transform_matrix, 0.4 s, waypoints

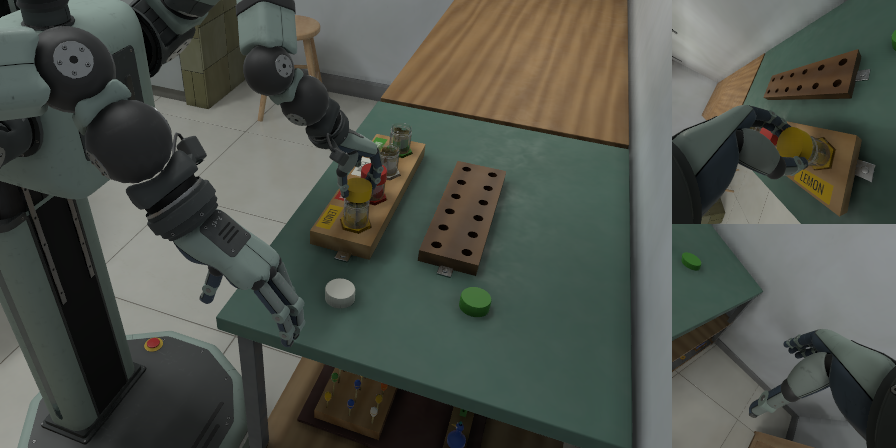R 492 -265 231, 0 0 -100, 100 0 0, 81, tips 13 -10 103, 18 89 104, 3 90 105, -11 90 102. L 465 159 108, 0 0 -100, -54 -84 0, 39, tips 14 -13 105, 20 -65 106, 5 -65 105, -9 -36 47. Base. Camera 713 -635 667, -27 75 -61, 93 36 3
right matrix: 0.000 1.000 -0.002 0.492 1.000 0.000 0.002 -0.265 0.002 -0.002 -1.000 0.231; gripper: 0.081; thumb: 0.013 -0.010 0.103; index: 0.018 0.089 0.104; middle: 0.003 0.090 0.105; ring: -0.011 0.090 0.102
left matrix: 0.842 -0.540 0.004 0.465 -0.540 -0.842 -0.004 0.159 0.005 0.002 -1.000 0.108; gripper: 0.039; thumb: 0.014 -0.013 0.105; index: 0.020 -0.065 0.106; middle: 0.005 -0.065 0.105; ring: -0.009 -0.036 0.047
base: 0.000 0.000 0.000

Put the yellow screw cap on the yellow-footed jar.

right matrix: 0.000 1.000 -0.002 0.492 1.000 0.000 0.001 -0.265 0.001 -0.002 -1.000 0.231
left matrix: 0.953 -0.302 0.011 0.465 -0.302 -0.953 0.009 0.159 0.008 -0.012 -1.000 0.102; gripper: 0.024; thumb: 0.017 -0.047 0.093; index: 0.018 -0.047 0.101; middle: 0.005 -0.047 0.099; ring: -0.009 -0.037 0.047
